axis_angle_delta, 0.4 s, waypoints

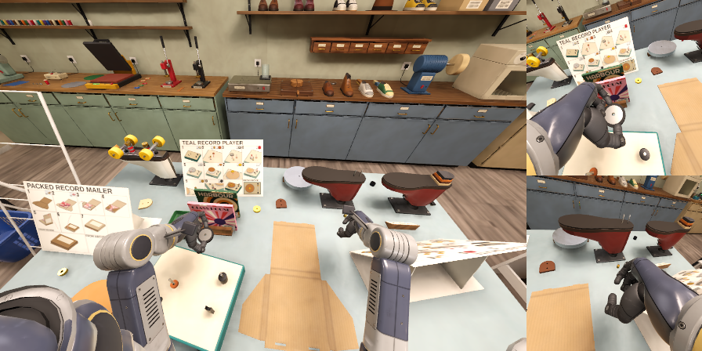R 460 -240 181, 23 34 -91, 83 -56 0, 10, tips 17 29 107, 18 65 108, 6 43 75, -10 40 66, -22 39 60. L 362 200 236, 8 -36 -93, -98 -21 0, 27, tips 16 -18 107, 16 -75 108, 6 -45 62, -10 -43 56, -22 -42 51. Base. Camera 114 7 737, 73 6 -69, 8 -100 0

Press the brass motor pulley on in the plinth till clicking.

right position: 12.4 -5.2 -7.2; rotation: 0.00 -0.01 -1.00 29.0; gripper: 1.0; thumb: 0.0 0.0 0.0; middle: 0.0 0.0 0.0; ring: 0.0 0.0 0.0; little: 0.0 0.0 0.0
left gripper: 1.1; thumb: 0.1 -0.9 -0.2; index: 0.1 0.8 -0.3; middle: 0.0 0.0 0.0; ring: 0.0 0.0 0.0; little: 0.1 0.1 0.1
base: 0.0 0.0 0.0
